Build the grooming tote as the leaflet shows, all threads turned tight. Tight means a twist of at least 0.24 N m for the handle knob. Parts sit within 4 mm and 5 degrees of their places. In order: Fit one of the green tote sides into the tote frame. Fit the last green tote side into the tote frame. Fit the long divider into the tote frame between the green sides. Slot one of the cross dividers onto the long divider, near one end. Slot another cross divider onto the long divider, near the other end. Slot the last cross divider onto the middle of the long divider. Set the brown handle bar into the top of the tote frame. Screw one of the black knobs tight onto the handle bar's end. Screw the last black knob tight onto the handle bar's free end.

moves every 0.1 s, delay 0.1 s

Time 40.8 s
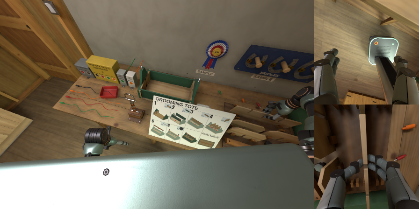C560 R678662326502600505531495595005t500487646i512509647m488509647e626585265 L432678279500600500600500507126t500575645i512426647m488426647e433621200

Rt500504498i500496498m500497498
Rt500513494i500489495m500491495
Rt500521489i500483492m500486492
Rt500523488i500482491m500484492
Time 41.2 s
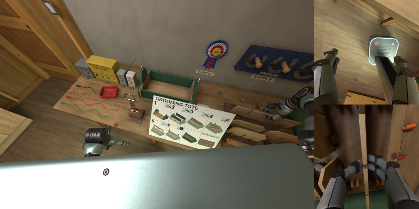C560 R678662326502600505531495595002t500489645i512508646m488508646e626585265 L432678279500600500600500507126t500575645i512426647m488426647e433621200

R497499499i500482491m500484492
R497498499t500521489
hold
hold
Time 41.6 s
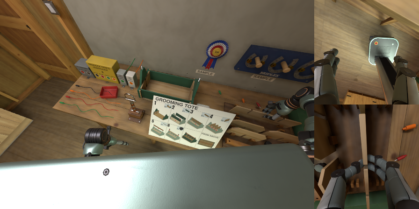C560 R678662326502600505532495595001t500489644i512508646m488508646e626585265 L432678279500600500600500507126t500575645i512426647m488426647e433621200

hold
R498495499
R498486499
R499475499
R500461498
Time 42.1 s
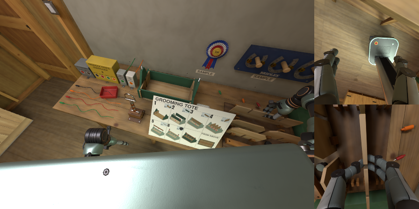C560 R677656327502600505531495595001t500489644i512508646m488508646e628583262 L431678279500600500600500507126t500575645i512426647m488426647e432621199

R498450499
R491444504500501500500
R482449510500503501500
R469462520500505501500
